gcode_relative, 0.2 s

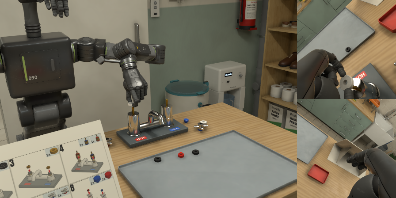R 435 39 1341, 0 0 -100, 100 0 0, 96, tips 15 -12 123, 21 106 124, 4 106 125, -13 107 122, -28 104 102. L 467 257 985, 0 0 -100, -100 8 0, 12, tips 17 -28 106, 17 -66 107, 6 -44 67, -10 -41 60, -21 -40 54. Camera 1453 -177 1402, -84 43 -34, 46 88 -4

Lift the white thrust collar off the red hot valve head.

T2 G91 G1 X3.1 Y-22.8 Z-6.0 A0.0 B0.0 C-2.8 S9.9
